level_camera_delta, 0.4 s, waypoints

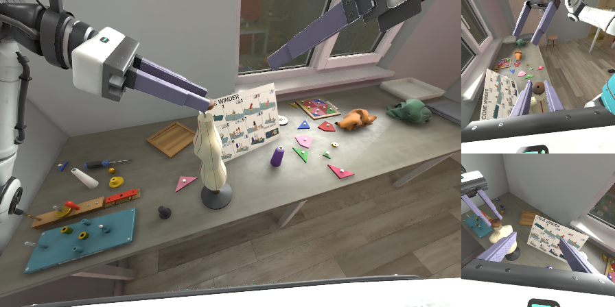R 122 97 351, -57 66 49, 66 0 75, 116. L -59 157 281, 83 53 19, 22 0 -97, 33. Base. Camera 1352, 0 75 66, 100 0 0

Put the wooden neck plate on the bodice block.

R500500500 L500501500500500500490 B500500500
